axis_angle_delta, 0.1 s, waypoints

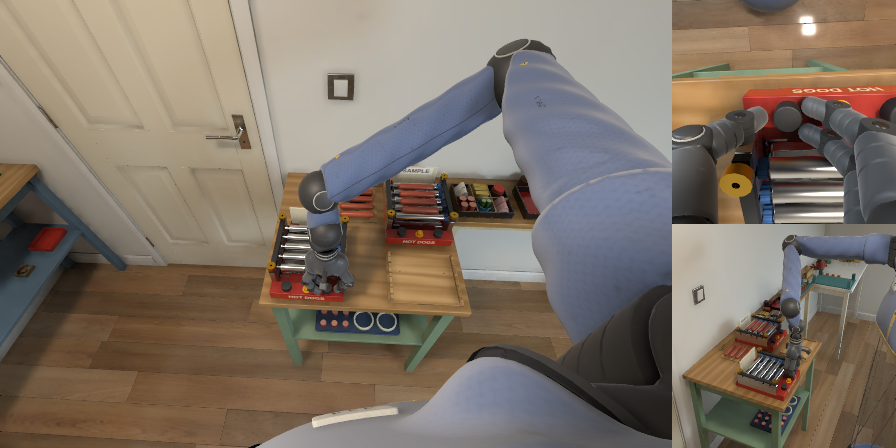R 531 -144 65, 0 -1 -100, 47 88 0, 33, tips 0 -28 177, 15 27 178, -15 27 178. Base. Head -19 51. Camera 129 -31 867, 59 -20 -78, -33 -94 0

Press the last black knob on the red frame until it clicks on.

position: 0.0 0.0 1.1; rotation: -0.09 -0.11 0.99 0.5; gripper: 3.4; thumb: 0.0 0.0 0.0; index: 0.0 0.0 0.0; middle: 0.0 0.0 0.0
base: 0.0 0.0 0.0
head: 0.4 -0.2
